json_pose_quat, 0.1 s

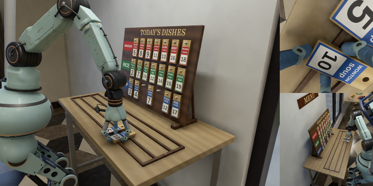R 227 -453 774, 0 0 -100, 100 6 0, 48, tips 0 -31 146, 30 16 146, -29 15 146. Base. Camera -118 -1123 1201, 55 78 -29, 82 -57 1
{"arm": {"position": [0.227, -0.453, 0.774], "rotation": [0.001, 0.684, 0.729, 0.001], "gripper": 0.048, "thumb": [0.000, -0.031, 0.146], "index": [0.030, 0.016, 0.146], "middle": [-0.029, 0.015, 0.146]}, "base": [0.000, 0.000, 0.000]}

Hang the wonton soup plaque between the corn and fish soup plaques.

{"arm": {"position": [0.230, -0.451, 0.794], "rotation": [0.022, 0.684, 0.729, -0.020], "gripper": 0.034, "thumb": [0.000, -0.020, 0.142], "index": [0.011, 0.007, 0.139], "middle": [-0.011, 0.006, 0.140]}}
